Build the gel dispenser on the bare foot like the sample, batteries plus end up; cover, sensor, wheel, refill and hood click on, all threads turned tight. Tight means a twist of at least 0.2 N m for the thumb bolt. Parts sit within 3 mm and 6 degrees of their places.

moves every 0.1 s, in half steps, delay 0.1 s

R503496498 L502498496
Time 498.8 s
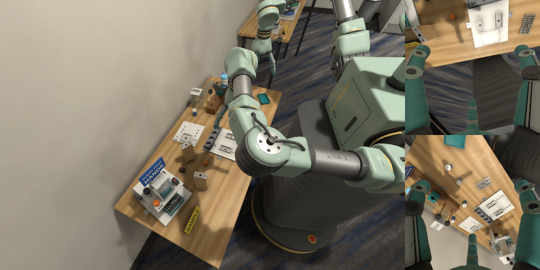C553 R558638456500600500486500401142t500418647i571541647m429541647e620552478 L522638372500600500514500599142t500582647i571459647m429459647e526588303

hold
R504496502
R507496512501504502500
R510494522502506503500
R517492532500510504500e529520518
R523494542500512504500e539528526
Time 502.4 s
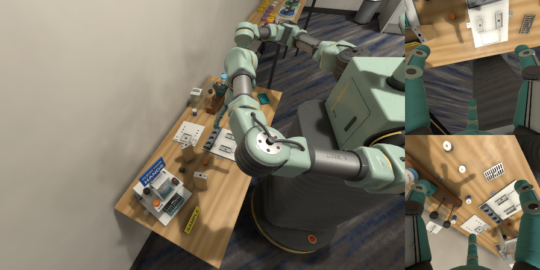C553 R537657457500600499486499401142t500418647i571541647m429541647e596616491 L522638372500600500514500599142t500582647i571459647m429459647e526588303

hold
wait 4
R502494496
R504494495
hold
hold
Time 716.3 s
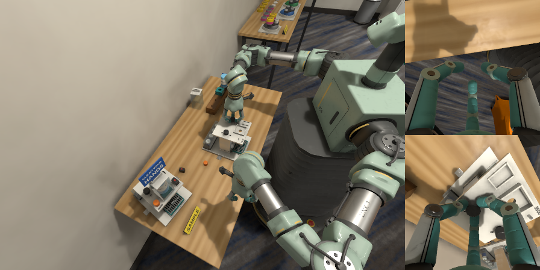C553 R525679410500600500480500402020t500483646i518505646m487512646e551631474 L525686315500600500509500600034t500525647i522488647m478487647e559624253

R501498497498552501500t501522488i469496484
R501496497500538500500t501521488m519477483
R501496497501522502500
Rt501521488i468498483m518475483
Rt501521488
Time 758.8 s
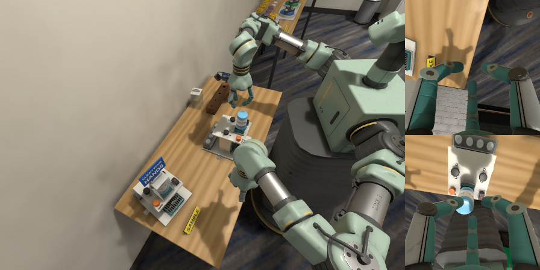C553 R526643403501600497577501564033t500475646i521512645m479512645e552595467 L524671315500600500595500531036t500526646i522487646m478487646e559609254

R432528607496602497500t500514495i484491493m516491493
R433530606495602498500t500501501i499499501m501499501
R433530606496602500500t500507498i490494496m510494496
R433530606496602500500t500494503i507504504m493504504
R433530606496602500500
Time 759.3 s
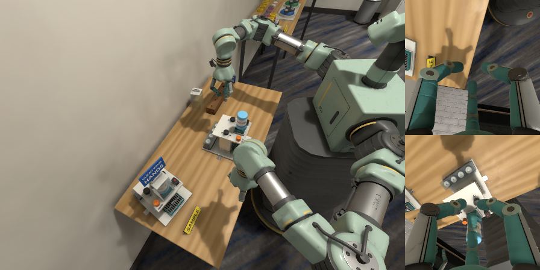C553 R512649424499600494600501498019t500481645i514508644m486508644e557602480 L524671316500600500595500531036t500526646i522487646m478487646e559609254

R433530606496602502500
R433530605496602502500
R434530604497602504500e503540514
R434528604497602504500
R434528604498604505500
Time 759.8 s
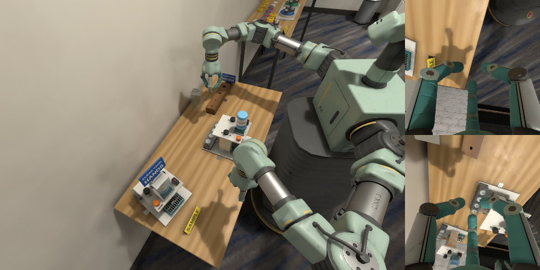C553 R498655446494600493574500432030t500477646i520511647m480511647e561609486 L524671316500600500595500531036t500526646i522487646m478487646e559609254

R434528604498604505500
R433530602498602505500
R433532602499602507500
R435536601501600506500
R442556588501590506500
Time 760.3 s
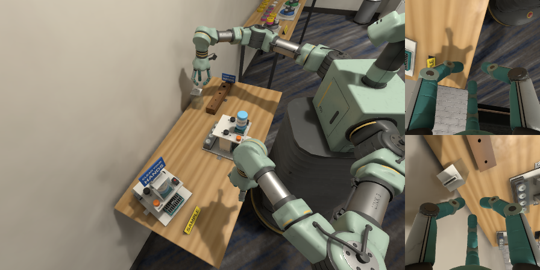C553 R483662467487599499510500400030t500477646i520511647m480511647e559615486 L524671316500600500595500531036t500526646i522487646m478487646e559609254

R455576570500574504500
R474582545502550504500
R488572524502530504500
R497546508
R501524502501506502500
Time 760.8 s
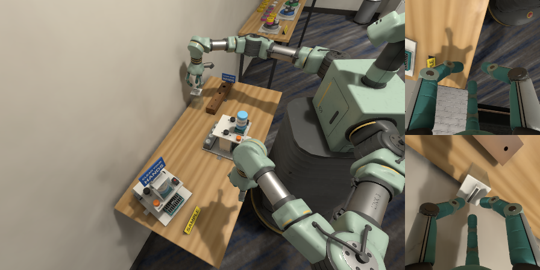C553 R476676479486599505468500405030t500477646i520511647m480511647e555623480 L524671316500600500595500531036t500526646i522487646m478487646e559609254

R504506500
hold
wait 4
R503496496
R504496495
hold
